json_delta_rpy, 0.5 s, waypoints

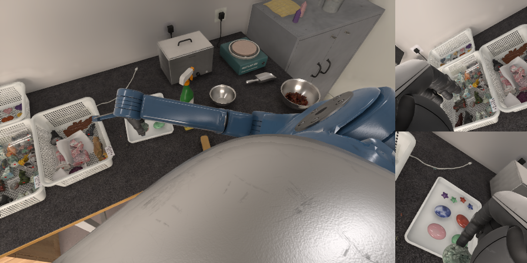R 659 -242 159, -7 0 -100, 84 -54 -6, 22, tips 22 37 176, 22 96 178, 9 64 89, -14 61 80, -31 60 72. L 608 215 363, 0 0 -100, -100 0 0, 136, tips 21 15 175, 30 -148 177, 6 -149 178, -18 -150 173, -40 -147 146. Camera 111 -49 888, 42 -39 -82, -67 -74 0

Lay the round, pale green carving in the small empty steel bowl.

{"right": {"position": {"x": -74.6, "y": -188.6, "z": 0.4}, "rotation": {"roll": -0.4, "pitch": 0.3, "yaw": 1.8}, "grip": 0.05, "thumb": {"thumb_x": 0.8, "thumb_y": 12.8, "thumb_z": -2.9}, "index": {"index_x": 1.5, "index_y": -13.0, "index_z": -2.9}, "middle": {"middle_x": 0.0, "middle_y": 0.0, "middle_z": -0.1}, "ring": {"ring_x": -0.4, "ring_y": -0.2, "ring_z": 0.1}, "little": {"little_x": 0.7, "little_y": -0.4, "little_z": 0.5}}, "left": {"position": {"x": 0.0, "y": -0.6, "z": 0.4}, "rotation": {"roll": 0.1, "pitch": 0.0, "yaw": 0.0}}}
